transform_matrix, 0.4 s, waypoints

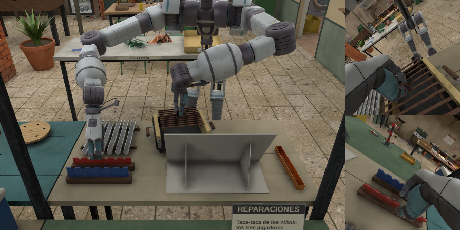R 848 -376 97, 1 0 -100, 98 17 1, 30, tips 22 33 153, 30 84 154, 6 83 154. L 568 -65 173, 7 -2 -100, 94 33 6, 6, tips 23 -44 153, 32 -70 154, 6 -71 155. Base. Camera 1774 147 892, -84 -17 -52, -19 98 -2
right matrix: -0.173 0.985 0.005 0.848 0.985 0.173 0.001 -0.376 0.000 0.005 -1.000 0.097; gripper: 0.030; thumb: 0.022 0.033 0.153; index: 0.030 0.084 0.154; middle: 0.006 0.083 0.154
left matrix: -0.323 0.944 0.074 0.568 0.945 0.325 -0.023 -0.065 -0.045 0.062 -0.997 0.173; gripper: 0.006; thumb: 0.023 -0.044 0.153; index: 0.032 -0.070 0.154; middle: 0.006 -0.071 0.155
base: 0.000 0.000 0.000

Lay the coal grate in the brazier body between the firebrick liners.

right matrix: -0.173 0.985 0.006 0.848 0.985 0.173 0.001 -0.376 0.000 0.006 -1.000 0.097; middle: 0.005 0.083 0.154
left matrix: -0.323 0.944 0.073 0.569 0.944 0.327 -0.048 -0.062 -0.069 0.053 -0.996 0.154; gripper: 0.000; thumb: 0.025 -0.074 0.140; index: 0.030 -0.051 0.146; middle: 0.006 -0.060 0.149
